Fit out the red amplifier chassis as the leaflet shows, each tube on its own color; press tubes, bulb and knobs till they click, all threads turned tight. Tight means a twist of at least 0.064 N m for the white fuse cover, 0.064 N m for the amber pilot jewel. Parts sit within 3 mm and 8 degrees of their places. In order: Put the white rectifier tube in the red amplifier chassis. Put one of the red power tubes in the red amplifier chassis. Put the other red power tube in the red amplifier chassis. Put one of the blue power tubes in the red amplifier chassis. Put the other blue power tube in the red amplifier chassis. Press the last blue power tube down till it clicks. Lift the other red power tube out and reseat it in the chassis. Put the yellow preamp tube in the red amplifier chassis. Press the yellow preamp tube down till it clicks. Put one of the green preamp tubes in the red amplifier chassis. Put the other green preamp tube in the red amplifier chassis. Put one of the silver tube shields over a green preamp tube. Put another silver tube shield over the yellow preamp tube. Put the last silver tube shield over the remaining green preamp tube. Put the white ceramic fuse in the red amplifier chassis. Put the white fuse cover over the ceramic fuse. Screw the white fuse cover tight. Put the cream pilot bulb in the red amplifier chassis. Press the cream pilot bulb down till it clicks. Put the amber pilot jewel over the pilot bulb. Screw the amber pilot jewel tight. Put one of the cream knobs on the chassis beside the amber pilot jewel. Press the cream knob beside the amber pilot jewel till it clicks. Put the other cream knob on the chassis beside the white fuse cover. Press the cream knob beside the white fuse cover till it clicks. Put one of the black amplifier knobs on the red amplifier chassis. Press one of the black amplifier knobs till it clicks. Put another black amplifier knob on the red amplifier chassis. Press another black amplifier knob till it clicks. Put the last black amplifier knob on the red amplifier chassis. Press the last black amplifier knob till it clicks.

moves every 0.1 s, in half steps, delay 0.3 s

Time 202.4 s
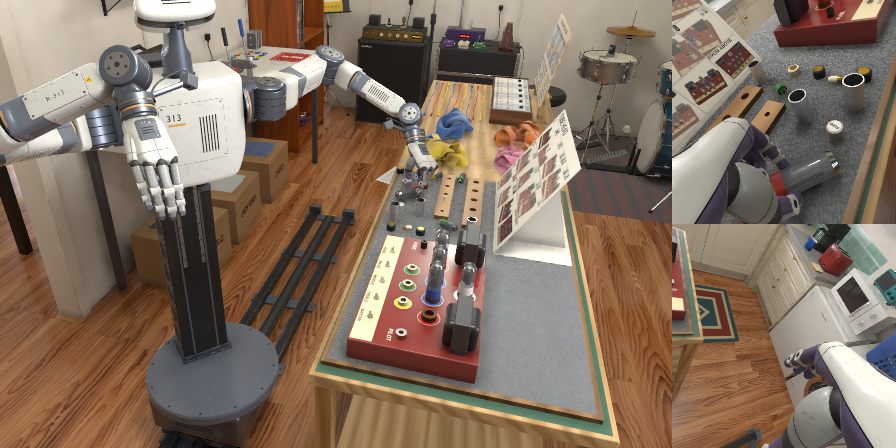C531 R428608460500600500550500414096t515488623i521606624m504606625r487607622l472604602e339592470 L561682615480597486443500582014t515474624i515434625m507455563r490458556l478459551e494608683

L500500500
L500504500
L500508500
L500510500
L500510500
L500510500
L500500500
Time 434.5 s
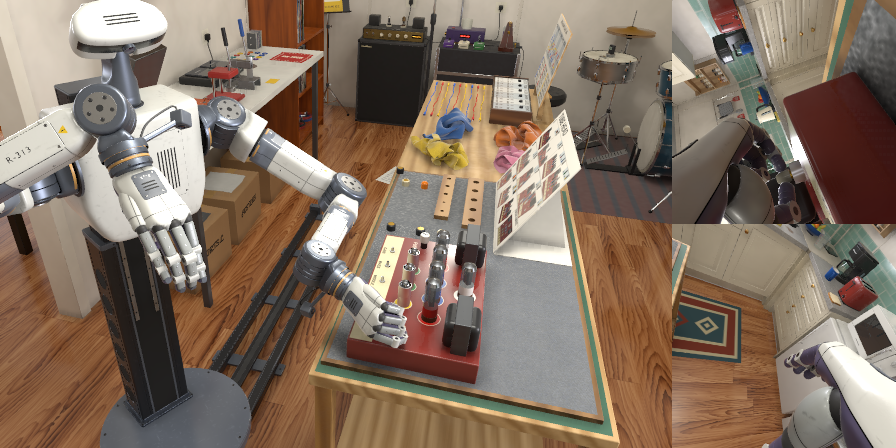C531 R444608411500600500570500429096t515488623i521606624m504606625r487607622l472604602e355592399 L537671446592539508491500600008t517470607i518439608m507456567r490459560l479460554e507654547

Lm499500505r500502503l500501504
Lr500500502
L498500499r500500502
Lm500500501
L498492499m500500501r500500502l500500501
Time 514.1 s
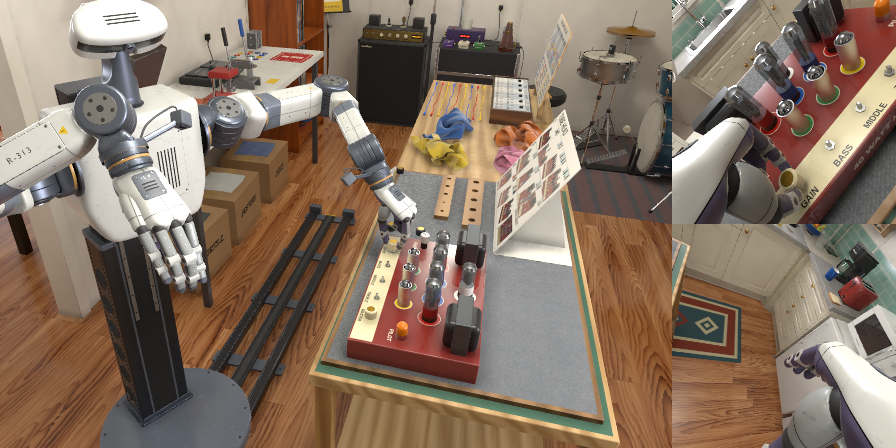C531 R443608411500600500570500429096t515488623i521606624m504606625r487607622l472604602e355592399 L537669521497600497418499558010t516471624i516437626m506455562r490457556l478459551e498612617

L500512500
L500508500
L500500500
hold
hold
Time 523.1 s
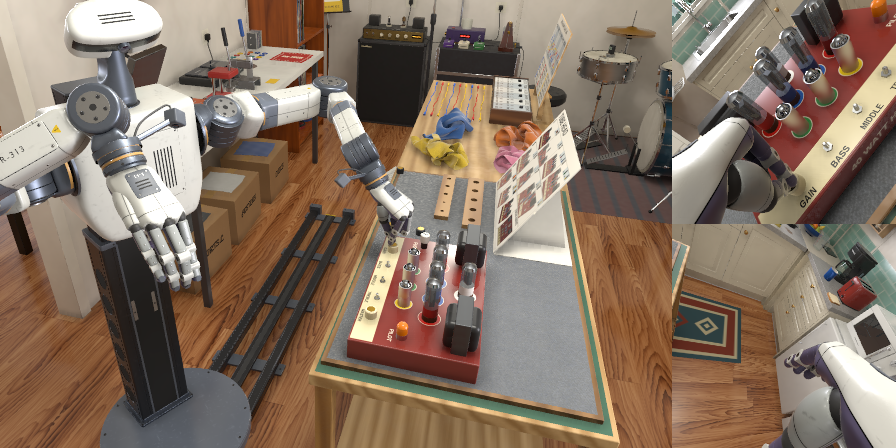C531 R442608411501600500570500429096t515488623i521606624m504606625r487607622l472604602e355593399 L536668520501600500418501557000t508455623i518454624m507456569r490459561l479460555e499613615

Lt506492498i502504498m500500497r500500498l500500498
L503502503499500502500t506495499i501502499m500500497r500500498
L504486508499504502500t506503500i499492502m500500499r500500499l500500499
L503472516501510503500t505516502i497479504m500500503r500500502l500500502
L502466535502524501500t505522502i496472503m500500504l501501503
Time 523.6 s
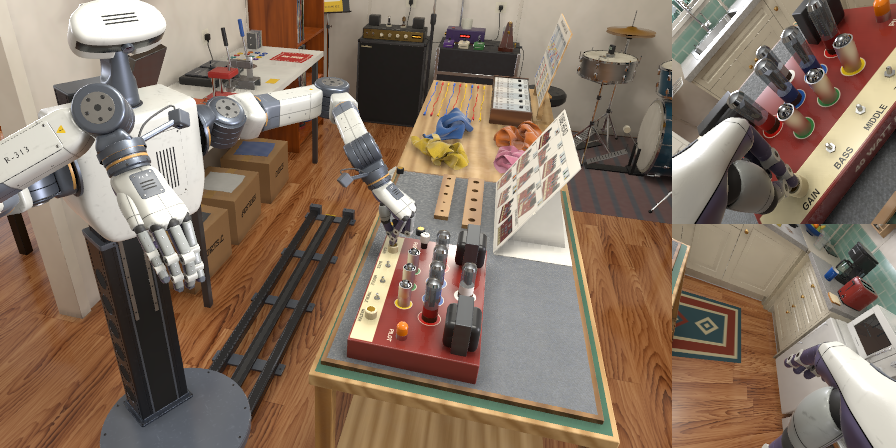C531 R443608411500600500570500429096t515488623i521606624m504606625r487607622l472604602e355592399 L537668520501600500418501558000t508456623i520457623m507456572r490459564l479460558e499613616

R497500501 L501474551500534500500r500500502l500500502
L504484561500538500500t502509500i498489499r500500502l500500501
L505492563500540500500
L507498564500540500500
L507502564500542500500
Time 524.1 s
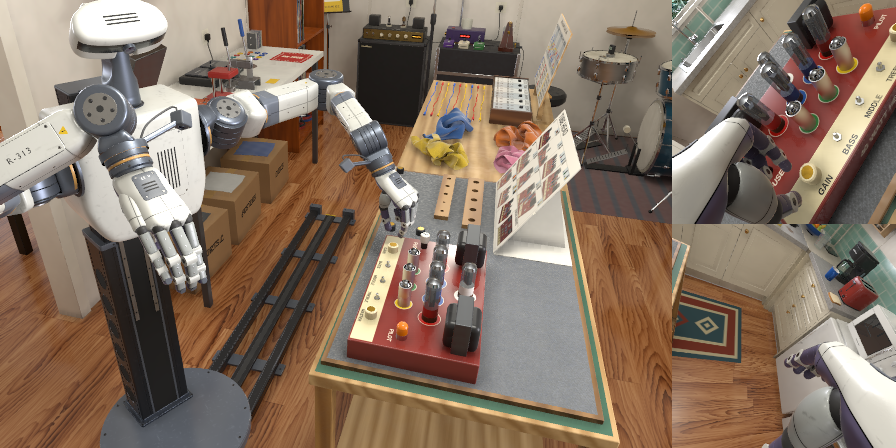C531 R443608411500600500570500429096t515488623i521606624m504606625r487607622l472604602e355592399 L538662526500600501427500569016t514475624i516432626m507456574r490459565l479461559e493607621

L504506565500542500500
L504510565500542500500
L504516565500542500500
L505520563500542500500
L505528563500540500500
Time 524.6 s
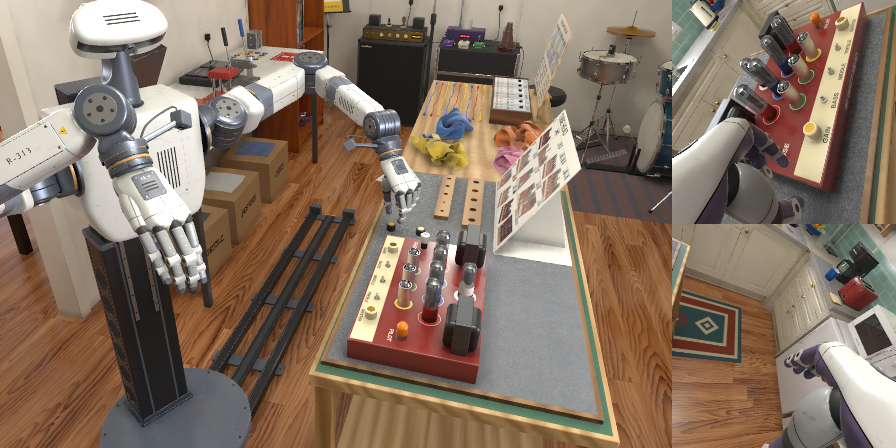C531 R443608411500600500570500429096t515488623i521606624m504606625r487607622l472604602e355593399 L539662544500600501459499591020t515478624i516429625m507456574r490460566l478461559e481599630

L506536561502540501500
L504544554502538501500
L502550547500534500500
L502550535500526500500
L502540524502516501500
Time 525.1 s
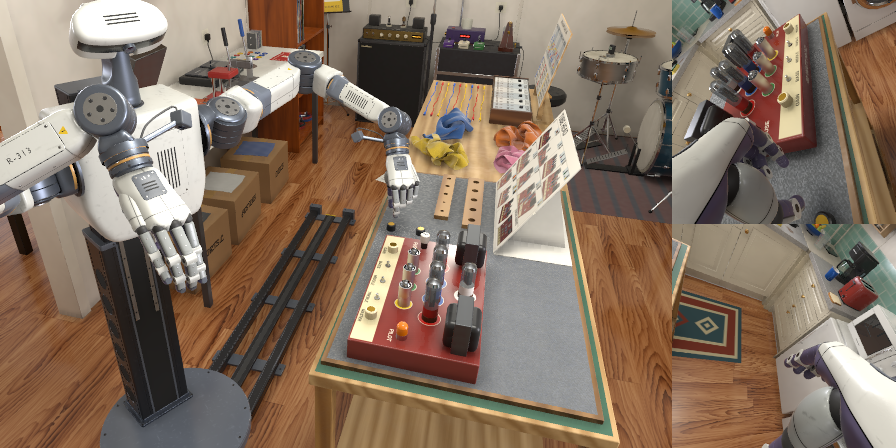C531 R443608411500600500570500429096t515488623i521606624m504606625r487607622l472604602e355593399 L540668558501600501489499599020t515478624i516429625m507456574r490460566l478461559e479600632

L500522511502508501500
L499508504
hold
hold
L500514500
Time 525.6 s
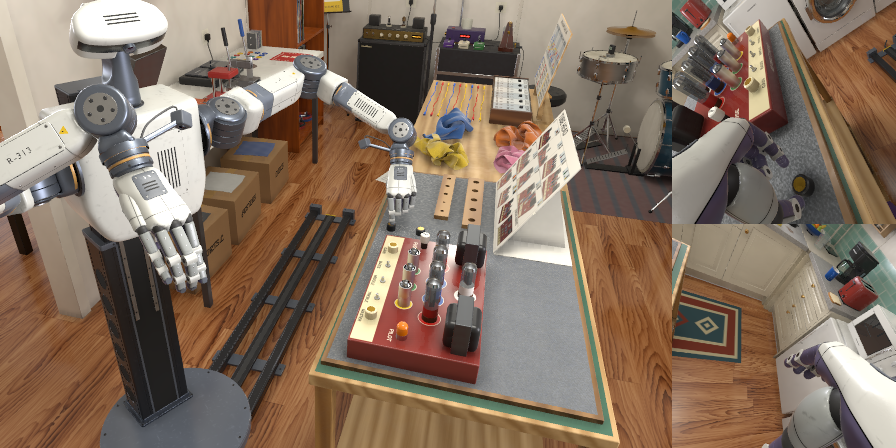C531 R444608411500600500570500429096t515488623i521606624m504606625r487607622l472604602e355593399 L541678567500600501509499600020t515478624i516429625m507456574r490460566l478461559e482603631

L500528500
L500534500
L502528501
L500516500
hold
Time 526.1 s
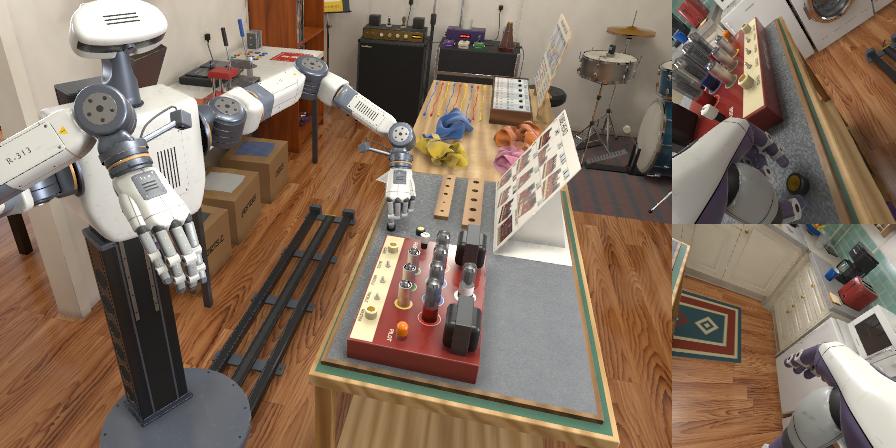C531 R443608411500600500570500429096t515488623i521606624m504606625r487607622l472604602e355592399 L541681566500600501509499600020t515478624i516429625m507456574r490460566l478461559e482603630

hold
L500500500
hold
Lt500495500i500505500
hold
Lt500495500i500505500
Lt500496500i500505500
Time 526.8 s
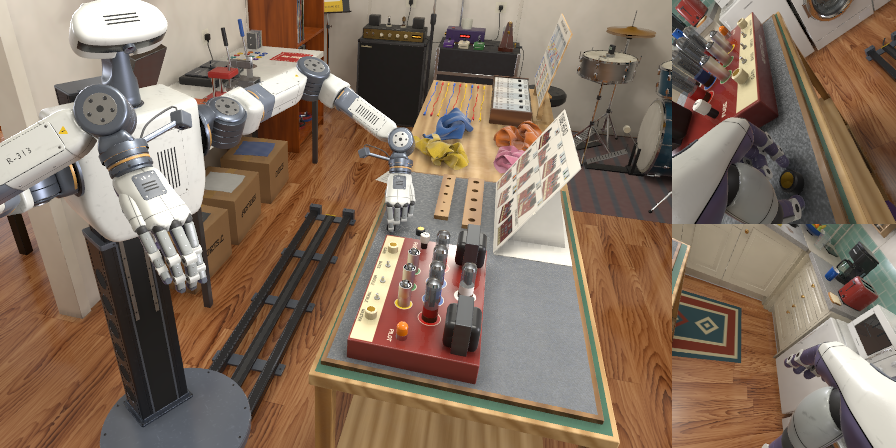C531 R443608411500600500570500429096t515488623i521606624m504606625r487607622l472604602e355592399 L541684567500600501509499600020t515478624i516429626m507456574r490460566l478461559e483604629

Lt500496500i500505500
Lt499500500i500502500
Lt500496499i500505498m500500499r500500499
Lt501491498i501509497m500500497r500500497l501500497
Lt501488497i501511497
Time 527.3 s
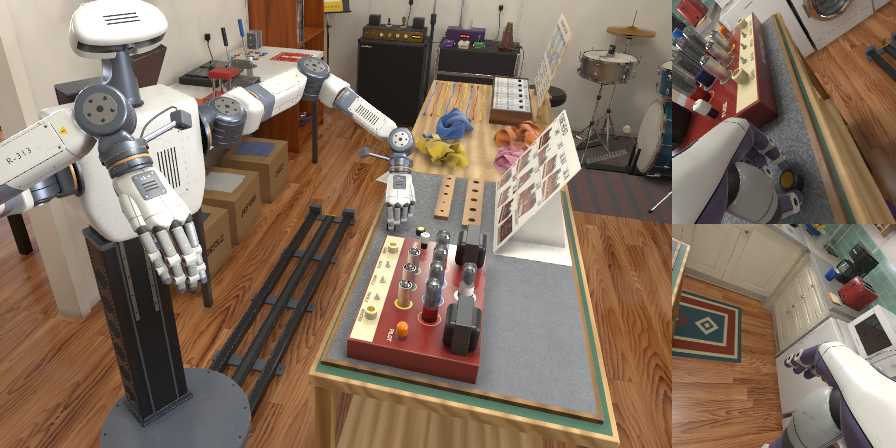C531 R443608411500600500570500429096t515488623i521606624m504606625r487607622l472604602e355593399 L541684566500600501509499600012t515472625i515435626m507456574r490460566l478461559e483604629

Lm500500497r500500497
L500488500t501488497i502511497m500500497r500500497l501499498
L499466497m500500497r500500497l501499498
L499442485498508499500m500500497r500500497l500500498
L496424464500518500500m500500497r500500497l500500498
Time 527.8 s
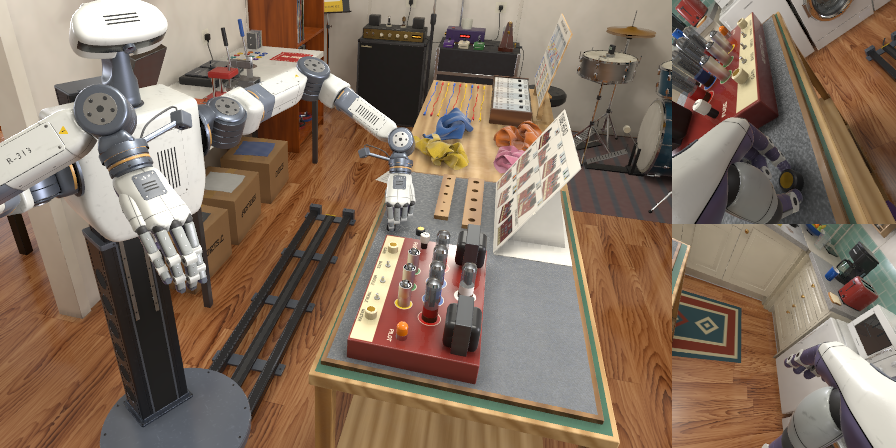C531 R444608411500600500570500429096t515488623i521606624m504606625r487607622l472604602e355593399 L541683566500600501509499600010t515471624i515437625m507456570r490460562l479461556e483604630

L492424440500528500500
L490434420500532500500m500500497r500499497l500499498
L490448407499536502500
L490460403501538503500
L488470402502538501500m500499498r499499499l500499499
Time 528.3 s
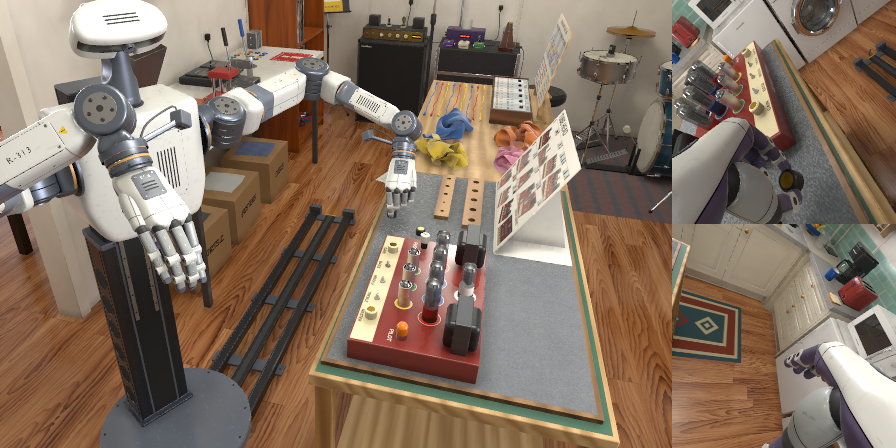C531 R443608411500600500570500429096t515488623i521606624m504606625r487607622l472604602e355592399 L539667556501600500525499597010t515471624i516437625m507456565r490459558l479460553e486605627

L487478400500538500500
L486486402500538500500
L487492400499538502500r500499499e562528416
L488500402499538502500
L489504405500538500500
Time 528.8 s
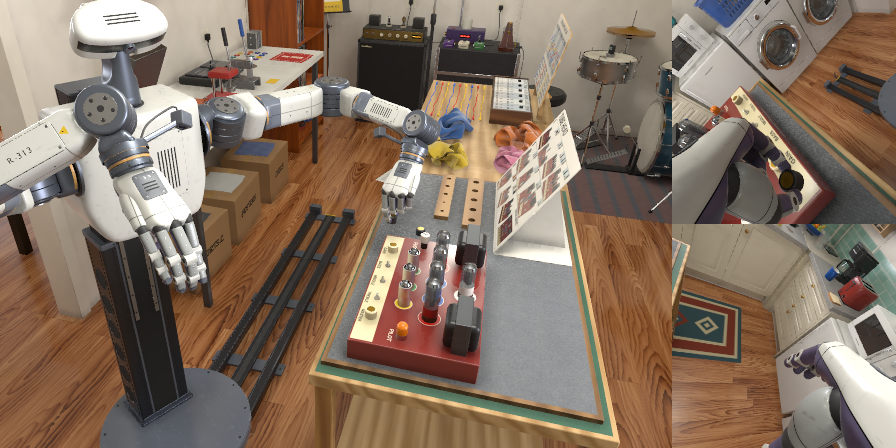C531 R443608411500600500570500429096t515488623i521606624m504606625r487607622l472604602e355592399 L537660534500600501553499585010t515471624i516437625m507455563r490458556l478458551e499612616

L488512415500534500500
L489516428500532500500
L492526450500524500500
L498534476
L500530494
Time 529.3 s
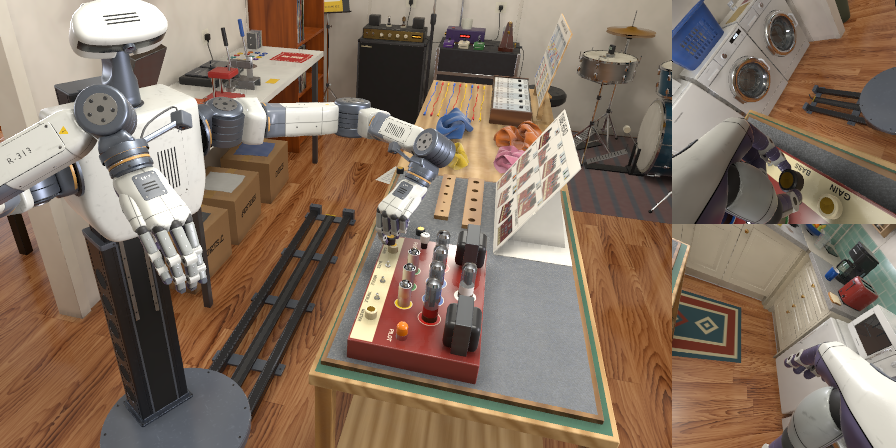C531 R444608411500600500570500429096t515488623i521606624m504606625r487607622l472604602e355592399 L534661510500600501577500564010t515471624i516437625m507455562r490457556l478458551e512619593

L500516500498500499500
hold
hold
hold
L498500499501500498500
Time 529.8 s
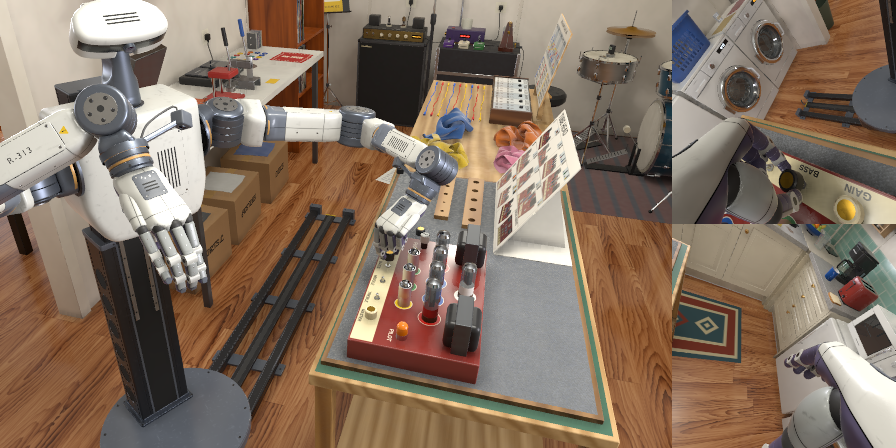C531 R444608411500600500570500429096t515488623i521606624m504606625r487607622l472604602e355592399 L533667505500600500582500558010t515471624i516437625m507455562r490457556l478458551e515622585

L499504497504500495500
L499506497504500495500
L499510497501500496500
L498512499
L499512502
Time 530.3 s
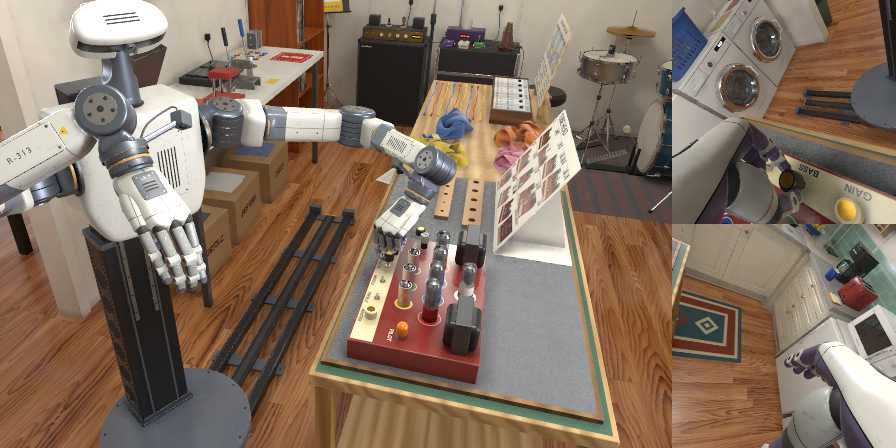C531 R443608411500600500570500429096t515488623i521606624m504606625r487607622l472604602e355592399 L533667505502600502582497558010t515471624i516437625m507455562r490457556l478458551e515622585

L499510502
L500500500
hold
hold
hold
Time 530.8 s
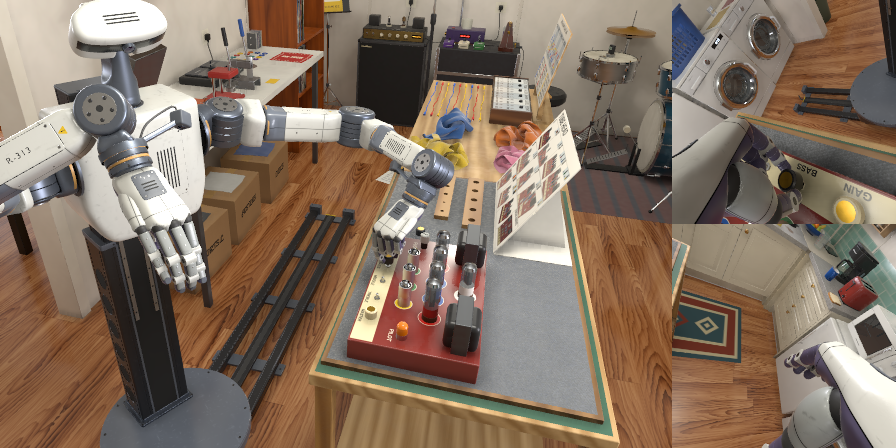C531 R443608411500600500570500429096t515488623i521606624m504606625r487607622l472604602e355592399 L533669505504600502582496558010t515471624i516437625m507455562r490457556l478458551e515622586

hold
hold
hold
L502498501
L502496501
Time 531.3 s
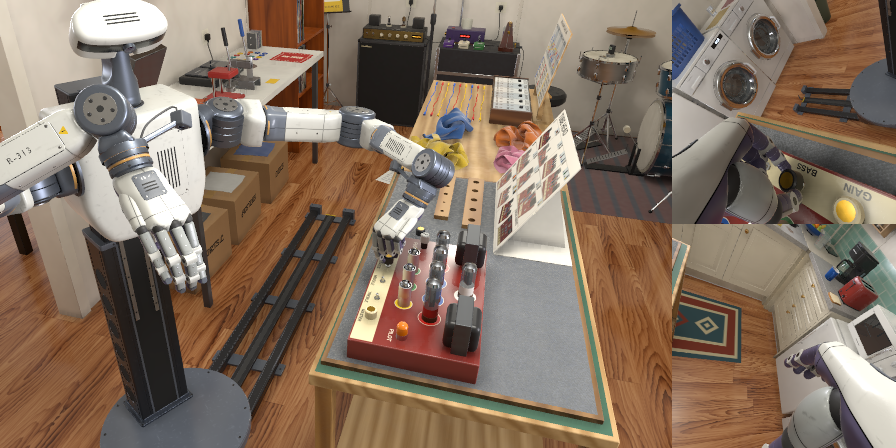C531 R443608411500600500570500429096t515488623i521606624m504606625r487607622l472604602e355592399 L533669505503600502582496558010t515471624i516437625m507455562r490457556l478458551e515622585

L499496502497500497500t502488497i501510497
L499498504496500494500
L499500504496500494500
L501502503
hold
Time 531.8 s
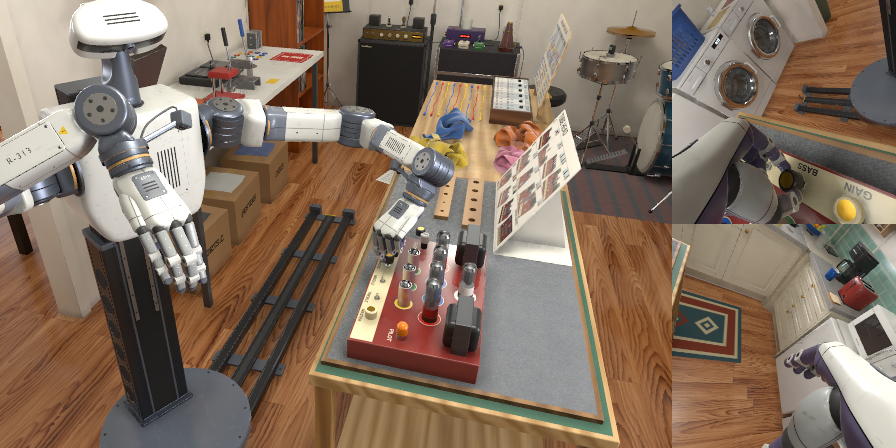C531 R444608411500600500570500429096t515488623i521606624m504606625r487607622l472604602e355592399 L533668505505600501582496558010t515471624i515437625m507455562r490457556l478458551e515622586

L500504500
L498504499
L498504499
L500504500
L500504500
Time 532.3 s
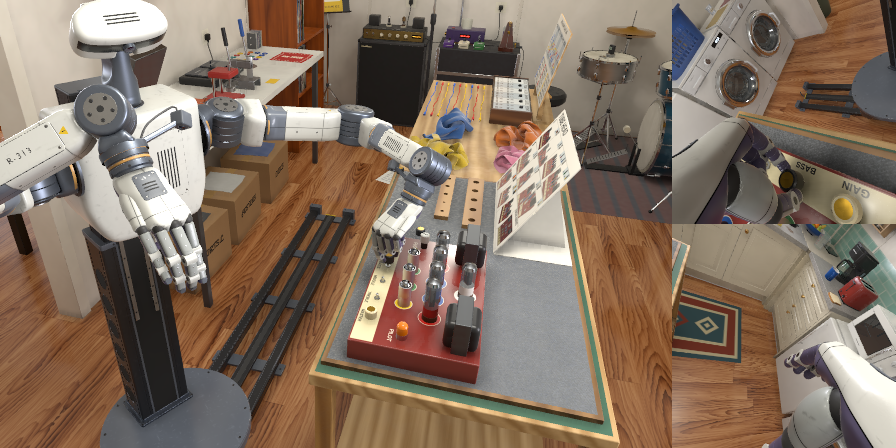C531 R444608411500600500570500429096t515488623i521606624m504606625r487607622l472604602e355592399 L533669505506600499582495558010t516471624i515437625m507455562r490457556l478458551e514622588

L500506500
L500510500
L500512500
L500512500
L500508500
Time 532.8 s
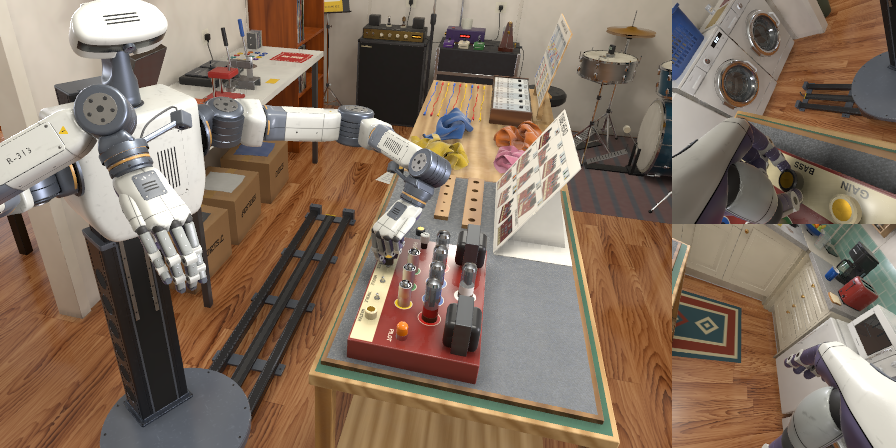C531 R443608411500600500570500429096t515488623i521606624m504606625r487607622l472604602e355592399 L533670505506600499582495558010t516471624i515437625m507455562r490457556l478458551e514622588

L500500500
hold
hold
hold
hold
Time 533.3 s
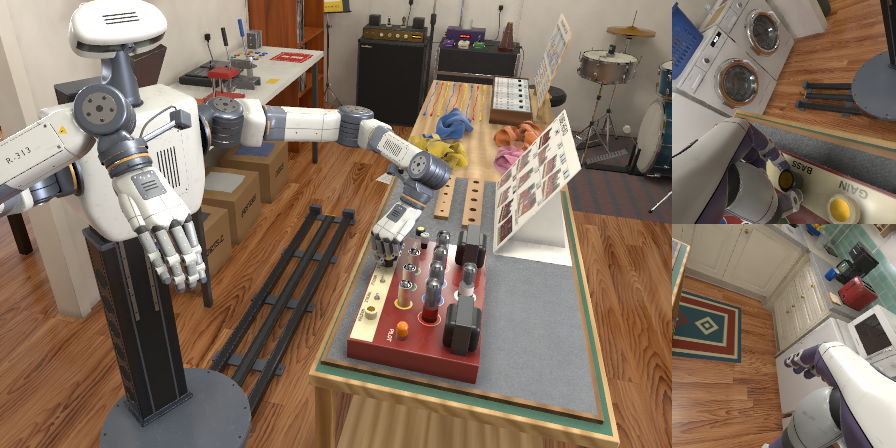C531 R443608411500600500570500429096t515488623i521606624m504606625r487607622l472604602e355592399 L533671505507600499582495558010t516471624i515437625m507455562r490457556l478458551e514623588

hold
Lt500491498i501508498
Lt500496499i500503499
Lt500501500i500499500
Lt500503500i500497500
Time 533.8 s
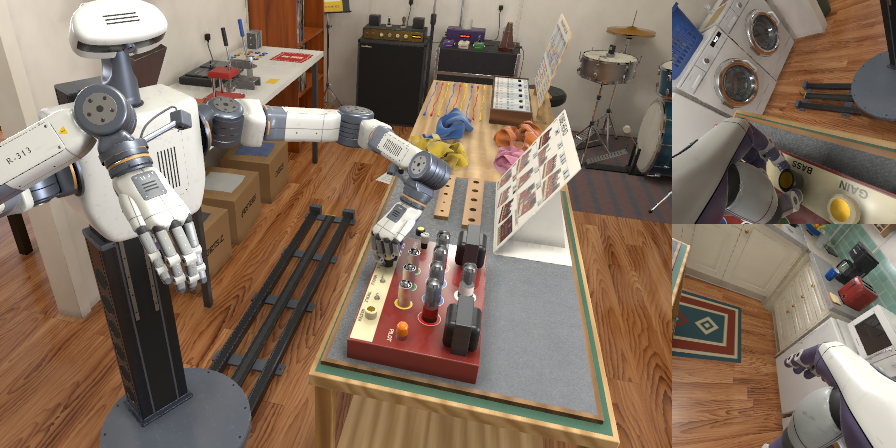C531 R443608411500600500570500429096t515488623i521606624m504606625r487607622l472604602e355592399 L533671505507600499582495558010t516471624i515437625m507455562r490457556l478458551e514623588

Lt500504500i500497500
hold
Li500498500m500501504r500502502l500501501
Li500498500m500502507r500502506l500501503
Lm499501508r500500505l500501503
L500498500m499500506r500500503l501501506
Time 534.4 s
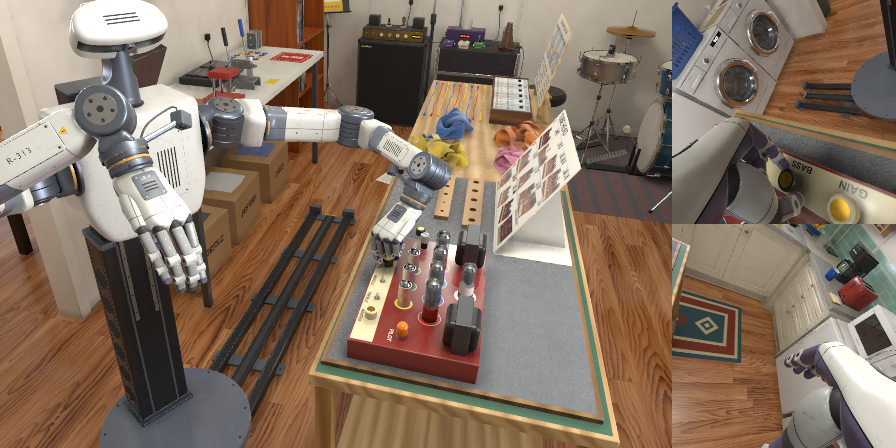C531 R443608411500600500570500429096t515488623i521606624m504606625r487607622l472604602e355592399 L533671505506600499582495558016t515475624i515433625m507455562r490457556l478458551e514623588

Lm500500502r500500502
Lm500500502r500500502l501501504
L500498500m500500502r500500502
L500490500r500500502
L500478500499500502500m500499502r500500502
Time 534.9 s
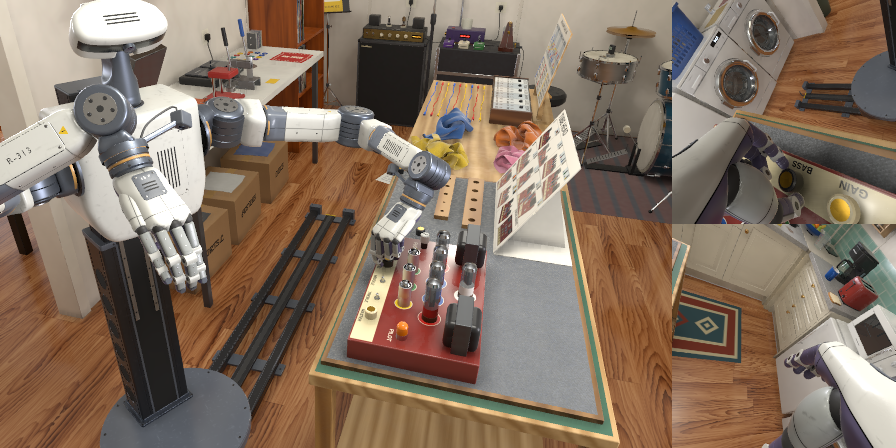C531 R443608411500600500570500429096t515488623i521606624m504606625r487607622l472604602e355592399 L533671505506600499582495558017t515476624i515430625m506457571r490459562l479460558e514623588

L503476499502500507500
L503480499502500511500r500501501
L503490499500502511500
hold
hold
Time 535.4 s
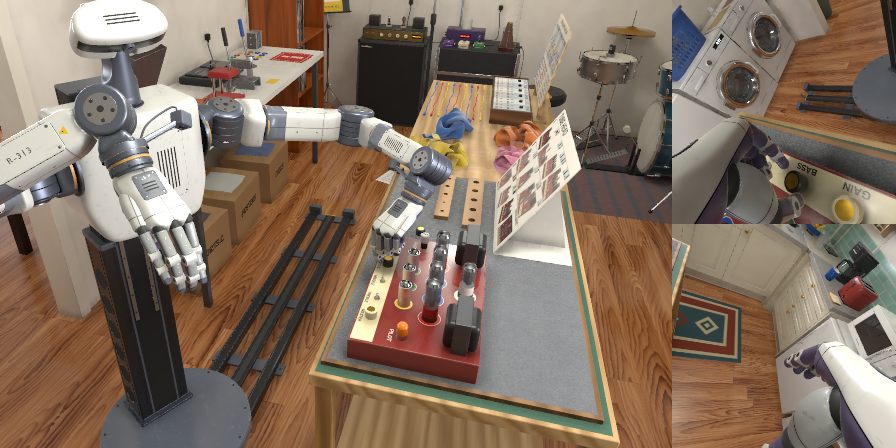C531 R443608411500600500570500429096t515488623i521606624m504606625r487607622l472604602e355592399 L533667505505600499582497558017t515476624i515430625m506456574r490459565l479461559e514622587

hold
L500498500t500495500i500505500
hold
Li500505500
Lt499496500i500505500
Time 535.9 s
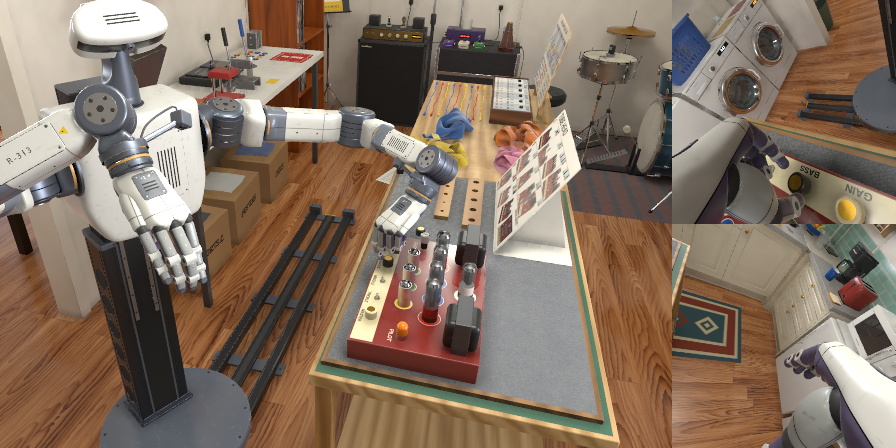C531 R443608411500600500570500429096t515488623i521606624m504606625r487607622l472604602e355592399 L533666505500600500582500557016t515475624i515432625m506456574r490460566l479461559e515622585

Li500505500
Lt500496500i501505500
Lt500496500i501505500
Lt500496500i500505500
Lt500496500i500505500
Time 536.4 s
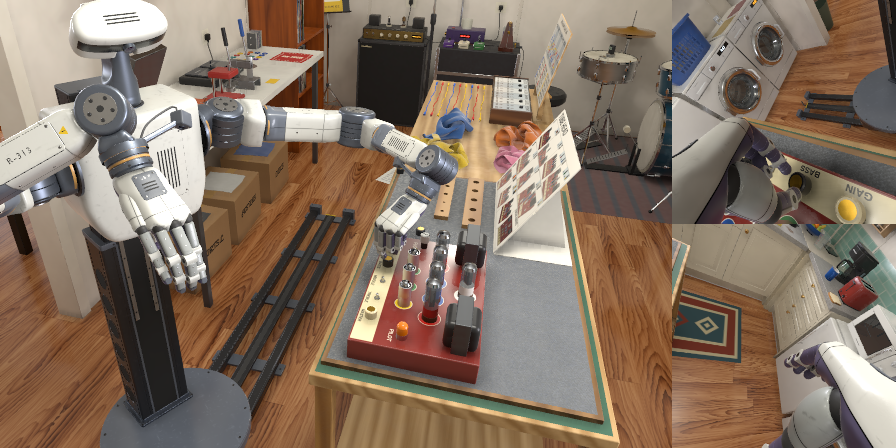C531 R443608411500600500570500429096t515488623i521606624m504606625r487607622l472604602e355592399 L533666505500600500582500557006t515469624i515439626m506456574r490460566l479461559e515622585

Lt500496500i501506500
Lt500496500i501505500
Lt500496500
L500502500t500495500
L498504499502498501500t500498499i500503499
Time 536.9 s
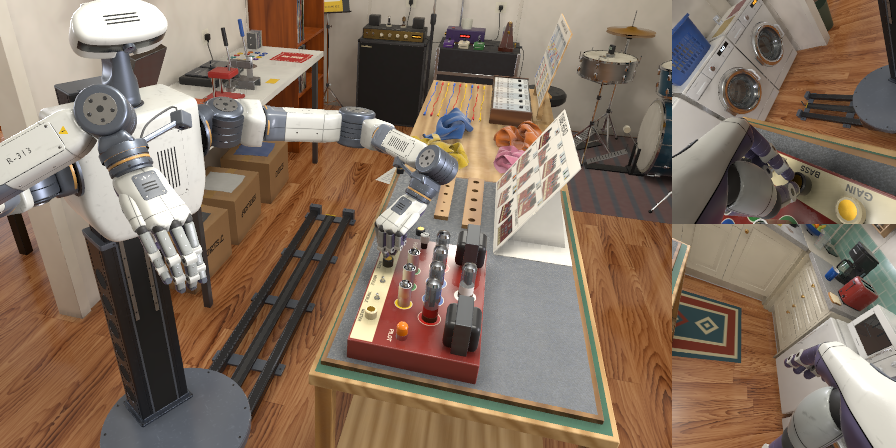C531 R443608411500600500570500429096t515488623i521606624m504606625r487607622l472604602e355592399 L533666505500600500582500557000t515462624i516447626m506456574r490460566l479461559e515622585

L498508499t501492497i502510497m500500498r500499499l500500499
L498510499t501496498i501506498m500500497r500500497l500500497
L500512500t500496499m500500497r500500497
L500512500t500493498i500507497m500500497r500500497
L502518501t501486495i502514494m500500497l500499498
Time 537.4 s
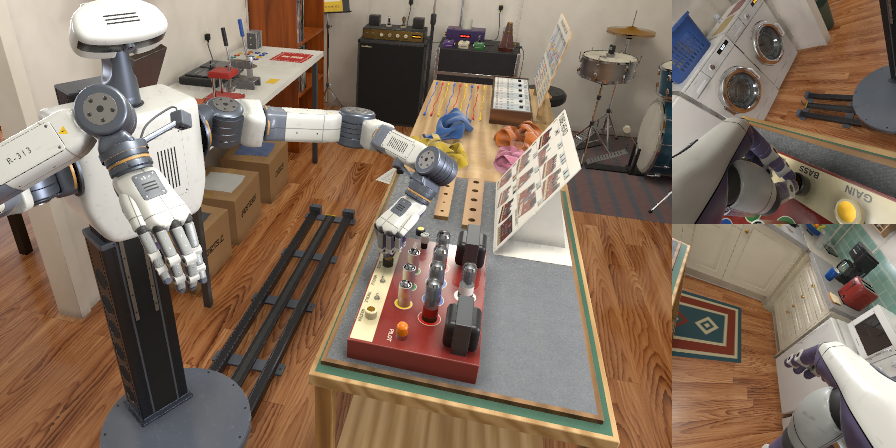C531 R443608411500600500570500429096t515488623i521606624m504606625r487607622l472604602e355592399 L533667505500600500582500558000t515460624i518449625m506456573r490460564l479461558e515623585

L502522501t503479492i504520491m500500497r500500497l501499498
L502526501m500500497l501499498
L502530501m500500497r500500497l500499498
L502534501m500500497l500500498
L503538499502500501500m500500497r500499498l500500498
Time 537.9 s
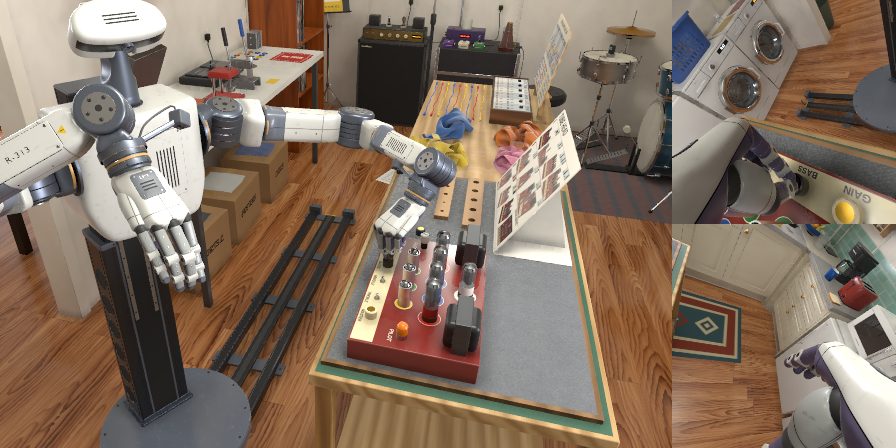C531 R443608411500600500570500429096t515488623i521606624m504606625r487607622l472604602e355592399 L533668505500600500582500558000t515459624i517450625m506456568r490460560l479460555e515623585

L503544499l500499498
L503548499m500499498r500499499
L507506498501500503500r499499499
L505506498
L505506498r500499499
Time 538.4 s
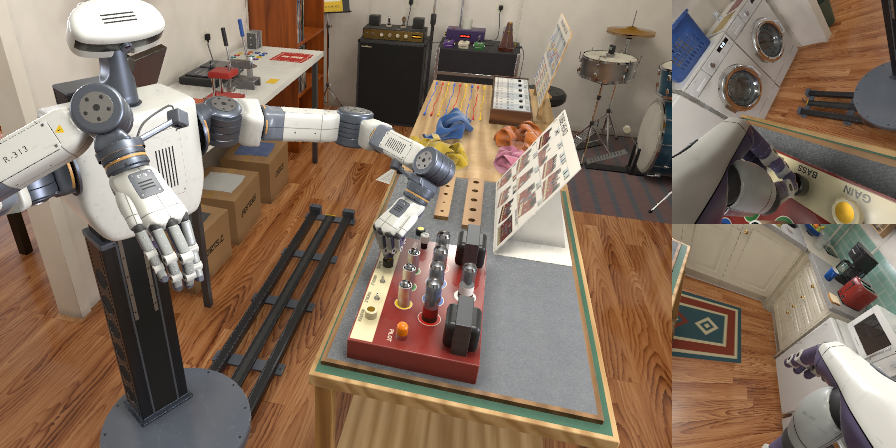C531 R442608412500600500570500429096t515488623i521606624m504606625r487607622l472604602e355592399 L532668505502600499581499558000t515459624i517451625m506456564r490459557l478459551e514623586

Lr500499499
Lt502481492
hold
L500502500t504482492r500499500
L499486504500498500500t503491496i502508496m500501503r500501502l500500501
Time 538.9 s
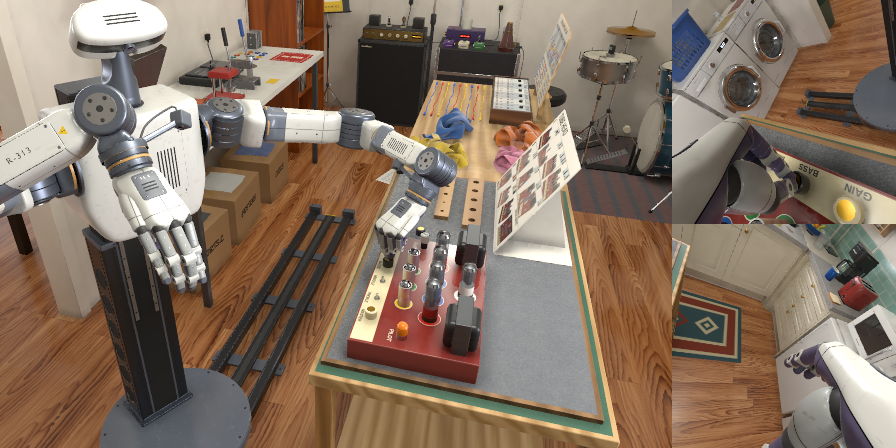C531 R443608411500600500570500429096t515488623i521606624m504606625r487607622l472604602e355593399 L533667505501600500581499558000t514459624i517450625m506455563r490458556l478458551e515623585

L500468513500492500500t502508500i499490501m500502507r500501504l501502505
L504456537500478500500t501517501i498479501m500501507r500502508l500501505
L509462565500468500500t500517501i498480500m500500506r500501505l500501503
R499500502 L513470588500462500500m500500505l500500502
L516478599499460502500t500505500m500500502r500500502l500500502
